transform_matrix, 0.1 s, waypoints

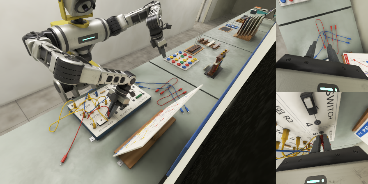R 392 -101 863, 0 -58 -82, 100 -1 0, 11. L 378 329 1060, 24 41 -88, 86 -50 0, 37. Base. Camera 779 -411 1470, -44 60 -67, 74 66 11
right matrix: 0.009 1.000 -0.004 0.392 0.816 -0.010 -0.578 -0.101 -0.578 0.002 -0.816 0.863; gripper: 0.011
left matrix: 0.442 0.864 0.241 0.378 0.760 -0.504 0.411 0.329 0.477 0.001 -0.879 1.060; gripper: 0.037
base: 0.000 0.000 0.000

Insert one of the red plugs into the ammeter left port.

right matrix: 0.012 1.000 -0.008 0.391 0.819 -0.014 -0.574 -0.101 -0.574 0.000 -0.819 0.857; gripper: 0.005
left matrix: 0.440 0.866 0.238 0.379 0.756 -0.501 0.422 0.329 0.484 -0.006 -0.875 1.060
